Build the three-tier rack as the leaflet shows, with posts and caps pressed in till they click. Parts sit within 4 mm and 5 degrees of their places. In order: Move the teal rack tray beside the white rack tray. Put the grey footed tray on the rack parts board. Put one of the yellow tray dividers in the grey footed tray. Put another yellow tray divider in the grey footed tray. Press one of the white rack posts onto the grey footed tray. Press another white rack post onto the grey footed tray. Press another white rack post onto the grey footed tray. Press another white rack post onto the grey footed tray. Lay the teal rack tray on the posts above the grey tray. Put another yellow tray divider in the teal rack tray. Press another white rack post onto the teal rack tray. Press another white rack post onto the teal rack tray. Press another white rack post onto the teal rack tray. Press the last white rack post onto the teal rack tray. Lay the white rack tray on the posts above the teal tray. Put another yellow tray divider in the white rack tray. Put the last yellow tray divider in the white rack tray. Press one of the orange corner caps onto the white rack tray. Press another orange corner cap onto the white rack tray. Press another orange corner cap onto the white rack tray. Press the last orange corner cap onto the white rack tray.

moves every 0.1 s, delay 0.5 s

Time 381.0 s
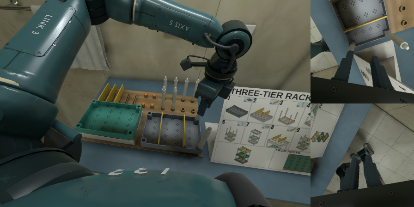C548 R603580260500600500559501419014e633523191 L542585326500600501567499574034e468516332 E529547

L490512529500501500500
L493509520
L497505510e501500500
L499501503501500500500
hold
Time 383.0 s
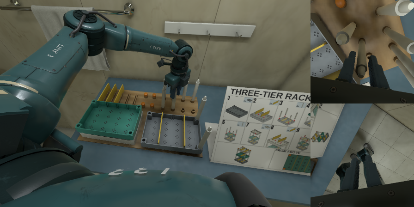C548 R603580260500600500559501419014e633523191 L527612364499600501574500568026e462534336 E529547

hold
L500492500
L500483499
L500477493
L499472485
L495466474
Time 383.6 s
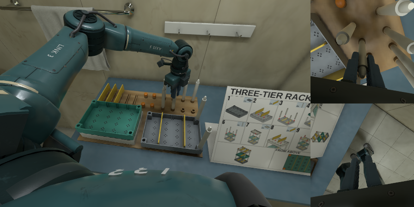C548 R603580260500600500559501419014e633523191 L527612364499600501574500568016e462534336 E529547

L490463464e479475495
L483467457e474475493
L476476453e469480492
L468490453
L462501454
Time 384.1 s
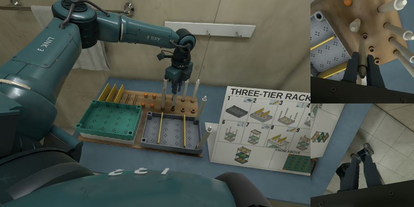C548 R603580260499600500559501419014e633523191 L527600360499600502574499568016e459528336 E529547

L460510458
L462516462
L466517468499500500500
L473514475e476507492
L481512481
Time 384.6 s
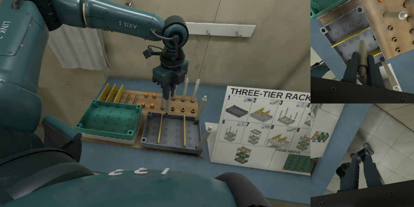C548 R603580260499600500559501419014e633523191 L513588333500600502574498568016e439517331 E529547

L487510487
L493506494
L498502498
hold
hold
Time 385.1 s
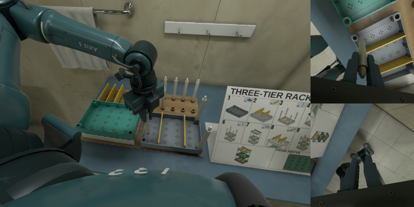C548 R603580260499600500559501419014e633523191 L496595316501600501574499568016e424522327 E529547

L499503499
L498506499
L498508499
L499508500
L500508500
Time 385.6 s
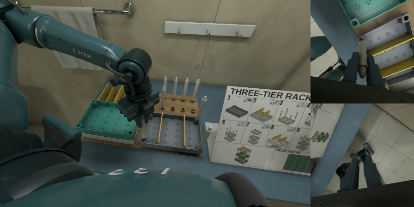C548 R603580260500600500559501419014e633523191 L495597315500600501574499568016e423523326 E529547

L500508500
L500508500
L501508500
L501508500
L500510501
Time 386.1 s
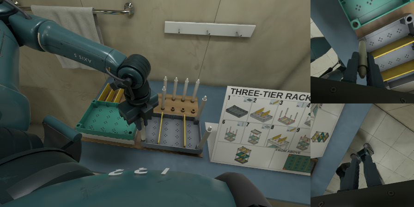C548 R603580260500600500559501419014e633523191 L494601314500600501574499568016e423525327 E529547

hold
hold
hold
L500505500
L500502500500500499510
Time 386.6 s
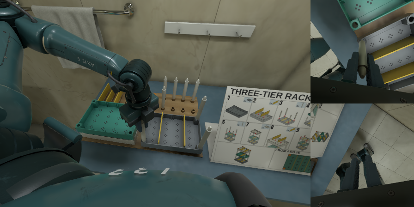C548 R603580260500600500559501419014e633523191 L494603315500600502574499568016e424526328 E529547

L500501500
L500500500500500500500
hold
hold
hold
L500492500500500500508
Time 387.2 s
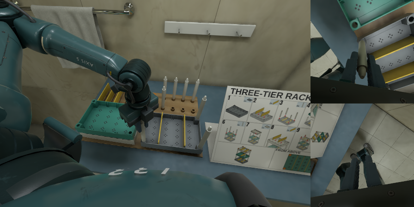C548 R603580260500600500559500419014e633523191 L494603314500600502574499568023e424526327 E529547

L500483500e497489496
L500478500
L500474500
L500470500500499500500
L500470502500497500500
L505481509500496500500
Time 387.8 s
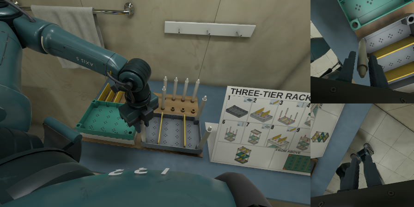C548 R603580260500600500559500419014e633523191 L494600314500600502574499568030e423523326 E529547

L511494519500496501500
L518502534500494501500e518497509
L524505546500491500500e524498511
L526507551500489500500e526498511
L526509554500488500500
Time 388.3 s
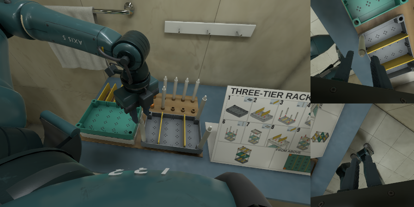C548 R603579260500600500559501419014e633522191 L494586315501600502572498569034e420519324 E529547

L526511554501488500500
L524513551501490499500
L519515544501492499500
L514515536501495500500
L510513527501497500500
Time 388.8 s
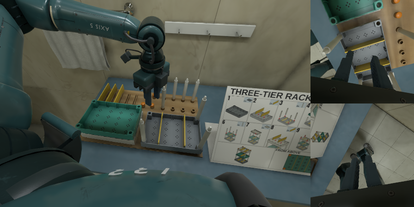C548 R603580260500600500559500419014e633523191 L506587337499600501560500580034e434518330 E529547

L506511518
L503507510
Le502498500
hold
hold
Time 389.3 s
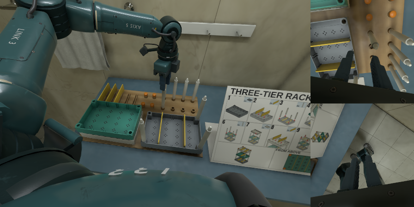C548 R603579260500600500559500419014e633523191 L516594361499600501547500588034e449524334 E529547

L496508501500500500492
L493516503
L494524503
L497526502
L499525500
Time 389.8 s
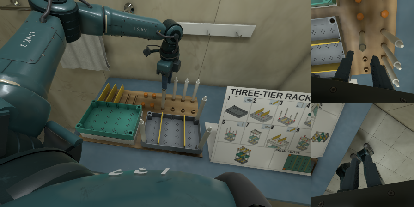C548 R603580260500600500559501419014e633523191 L517597365499600502546499589034e450524335 E529547

L500520500
L500511500
hold
hold
L500500500500500500475
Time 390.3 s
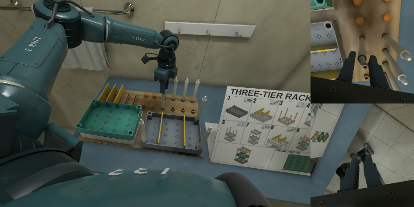C548 R603580260500600500559501419014e633523191 L514607366499600502546499589026e450530336 E529547

hold
hold
hold
hold
hold
